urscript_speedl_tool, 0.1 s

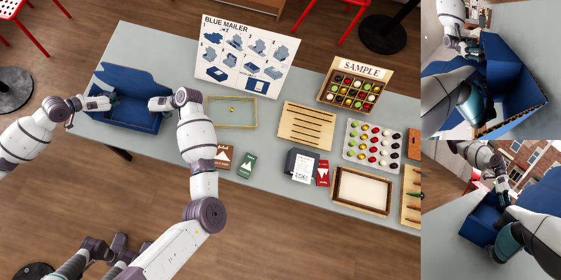R -209 1104 455, -14 99 3, -96 -15 24, 4, tips 22 39 151, 30 63 154, 5 63 155. L -428 1087 545, 18 63 75, -98 11 15, 0, tips 25 -47 133, 31 -72 136, 8 -56 78. Base. Camera 1936, 2 96 29, 100 -2 0

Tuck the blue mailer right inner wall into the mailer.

speedl(in_tool([0.000, 0.000, 0.000, 0.00, 0.00, 0.00]), a=5) # right
rq_move(255) # right
set_thumb([0.000, 0.000, 0.000]) # right
set_index([0.000, 0.000, 0.000]) # right
set_middle([0.000, 0.000, 0.000]) # right
speedl(in_tool([-0.048, -0.044, -0.189, 0.14, 0.34, 0.06]), a=5) # left
rq_move(234) # left
set_thumb([-0.003, 0.028, 0.006]) # left
set_index([-0.008, -0.023, 0.001]) # left
set_middle([0.000, -0.003, 0.019]) # left
set_base([0.000, 0.000, 0.00])
